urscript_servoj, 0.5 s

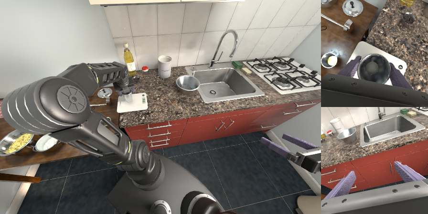R joints 16 -7 -16 121 47 55 74, 480 -273 165, 57 61 -55, 70 -71 -6, 110. L joints 32 -15 -7 122 -36 41 38, 336 547 107, 22 35 -91, 85 -53 0, 75. Torso joints 541. Camera 32 44 632, 50 36 -79, 58 -82 0
servoj([0.2776, -0.1159, -0.2758, 2.1093, 0.8187, 0.9666, 1.2874]) # right
rq_move(0) # right
servoj([0.5574, -0.2703, -0.1205, 2.1309, -0.6360, 0.7121, 0.6596]) # left
rq_move(81) # left
set_torso([0.541])

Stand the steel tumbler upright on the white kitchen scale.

servoj([0.5592, -0.2620, -0.1182, 2.1343, -0.6420, 0.7026, 0.6695]) # left
rq_move(104) # left
